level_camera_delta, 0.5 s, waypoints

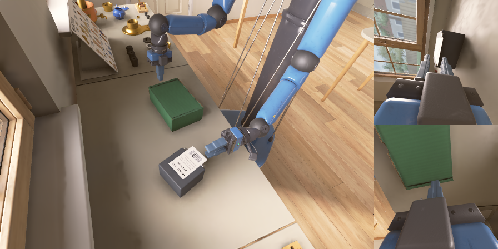R -92 586 771, -2 99 -11, -86 -7 -50, 0. L 112 624 406, -89 7 -46, 6 100 4, 30. Base. Camera 710, 4 76 64, 100 -5 0

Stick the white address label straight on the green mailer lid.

R500500500 L469510497500511503501 B500500500
